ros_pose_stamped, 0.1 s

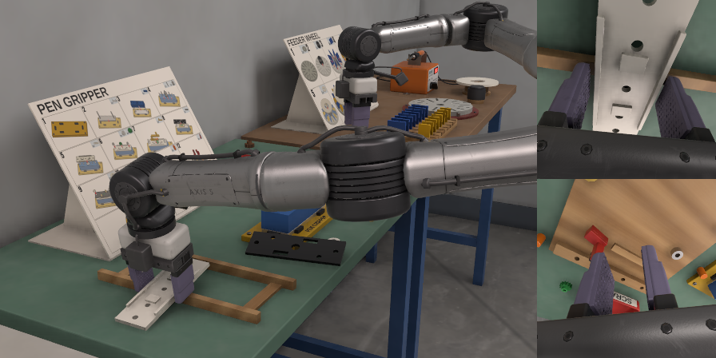R 446 -421 139, 0 0 -100, -45 89 0, 30. L 701 218 29, -5 -16 -99, -95 32 0, 65. Base. Camera 379 1118 518, 16 -93 -32, -99 -17 0
right_pose: {position: {x: 0.4464, y: -0.4214, z: 0.1387}, orientation: {x: 0.233, y: -0.973, z: -0.002, w: 0.000}}
right_gripper: {position: 0.0299}
left_pose: {position: {x: 0.7013, y: 0.2180, z: 0.0294}, orientation: {x: 0.581, y: -0.809, z: 0.051, w: 0.070}}
left_gripper: {position: 0.0649}
base: {forward: 0.0000, left: 0.0000, turn_left: 0.000}

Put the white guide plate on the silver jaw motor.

right_pose: {position: {x: 0.4466, y: -0.4211, z: 0.1386}, orientation: {x: 0.233, y: -0.973, z: -0.002, w: 0.000}}
right_gripper: {position: 0.0304}
left_pose: {position: {x: 0.7014, y: 0.2180, z: 0.0282}, orientation: {x: 0.581, y: -0.809, z: 0.051, w: 0.068}}
left_gripper: {position: 0.0489}
base: {forward: 0.0000, left: 0.0001, turn_left: 0.000}
